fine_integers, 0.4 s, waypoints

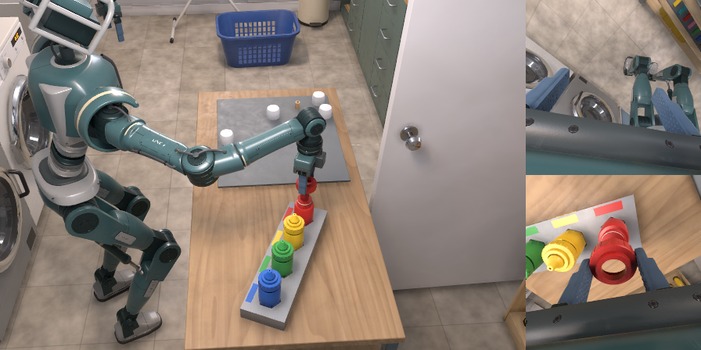R 448 -598 986, -2 -2 -100, 83 56 -3, 56. L 286 366 1077, 1 0 -100, 0 -100 0, 110. Base. Camera -250 -1434 2017, 40 61 -68, 83 -55 0
44801,-59814,98597,-14610,-27691,427,5601,28605,36643,107670,31407,26,113,11000,0,0,0

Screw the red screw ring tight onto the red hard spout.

44635,-59703,97597,-14718,-27867,57,4627,28623,36667,107602,31401,28,11,11000,19,24,4
